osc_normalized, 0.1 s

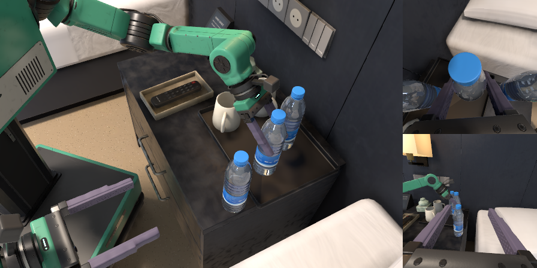R 473 -157 328, 64 76 -10, 76 -65 -3, 80. L 648 169 159, 62 -23 -75, -34 -94 1, 55. Camera 633 -335 789, -20 59 -79, 95 32 0

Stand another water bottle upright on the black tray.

[0.000, 0.000, 0.000, 0.000, 0.000, 0.000, -1.00, 0.019, -0.003, -0.059, 0.005, -0.001, 0.006, -0.12]
